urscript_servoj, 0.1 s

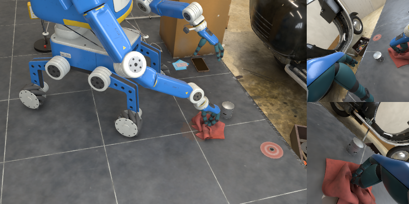R joints 31 10 -51 46 23 -26 18, 571 -24 25, 0 0 -100, 88 48 0, 0, tips 16 37 125, 22 51 126, 3 45 124. L joints 2 30 -22 118 10 -74 33, 483 200 238, 0 0 -100, -100 0 0, 96, tips 15 12 123, 21 -106 124, 4 -106 125. Torso joints 75. Base. Camera 647 -1194 1070, -22 74 -64, 94 33 5
servoj([0.5459, 0.1682, -0.8935, 0.8098, 0.3965, -0.4569, 0.3092]) # right
rq_move(255) # right
set_thumb([0.016, 0.037, 0.125]) # right
set_index([0.022, 0.051, 0.126]) # right
set_middle([0.003, 0.045, 0.124]) # right
servoj([0.0285, 0.5272, -0.3833, 2.0672, 0.1662, -1.2983, 0.5835]) # left
rq_move(0) # left
set_thumb([0.015, 0.012, 0.123]) # left
set_index([0.021, -0.106, 0.124]) # left
set_middle([0.004, -0.106, 0.125]) # left
set_torso([0.075])
set_base([0.000, 0.000, 0.0000])

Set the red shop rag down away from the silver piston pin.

servoj([0.4574, 0.1637, -0.8671, 0.9280, 0.2442, -0.5132, 0.3909]) # right
set_thumb([0.020, 0.075, 0.104]) # right
set_index([0.018, 0.024, 0.112]) # right
set_middle([0.005, 0.037, 0.118]) # right
servoj([0.0290, 0.5273, -0.3830, 2.0667, 0.1674, -1.2987, 0.5832]) # left
set_base([0.000, 0.000, 0.0007])
